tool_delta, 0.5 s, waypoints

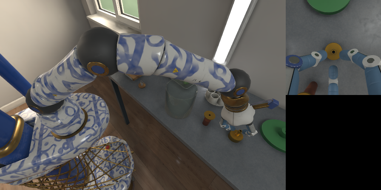R 319 484 240, 44 90 -4, -53 22 -82, 27, tips 0 -22 147, 19 10 146, -19 10 147. Base. Camera 572, -6 75 66, 100 9 0

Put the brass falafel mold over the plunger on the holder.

R495503541500500500501t500500500i501500500m499500500 B500500500
